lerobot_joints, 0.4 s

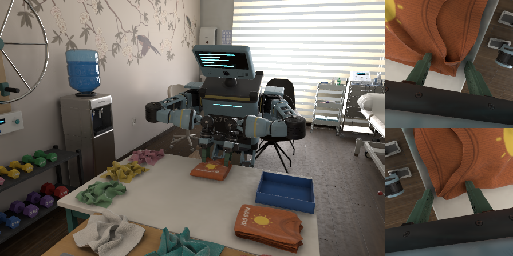R joints 112 26 -98 128 67 -84 14, 377 -57 822, 18 6 -98, 98 -1 18, 58. L joints 112 28 -98 129 67 -85 13, 380 66 821, 18 -5 -98, -98 -1 -18, 58. Torso joints 370. Base. Camera 1737 369 1420, -90 -34 -28, -36 93 2
{"right_j1.pos": 112.4, "right_j2.pos": 26.5, "right_j3.pos": -97.8, "right_j4.pos": 128.2, "right_j5.pos": 67.2, "right_j6.pos": -84.5, "right_j7.pos": 13.7, "right_grip.pos": 52, "left_j1.pos": 112.1, "left_j2.pos": 27.9, "left_j3.pos": -97.7, "left_j4.pos": 128.6, "left_j5.pos": 66.8, "left_j6.pos": -84.9, "left_j7.pos": 12.8, "left_grip.pos": 52, "t1.pos": 370.0, "forward.pos": 0.0, "left.pos": 0.0, "turn_left.pos": 0.0}

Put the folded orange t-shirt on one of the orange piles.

{"right_j1.pos": 111.7, "right_j2.pos": 26.5, "right_j3.pos": -98.4, "right_j4.pos": 127.8, "right_j5.pos": 66.1, "right_j6.pos": -84.0, "right_j7.pos": 13.6, "right_grip.pos": 52, "left_j1.pos": 111.4, "left_j2.pos": 27.5, "left_j3.pos": -98.3, "left_j4.pos": 128.0, "left_j5.pos": 66.1, "left_j6.pos": -84.9, "left_j7.pos": 12.7, "left_grip.pos": 52, "t1.pos": 369.8, "forward.pos": 0.1, "left.pos": 0.0, "turn_left.pos": 0.0}
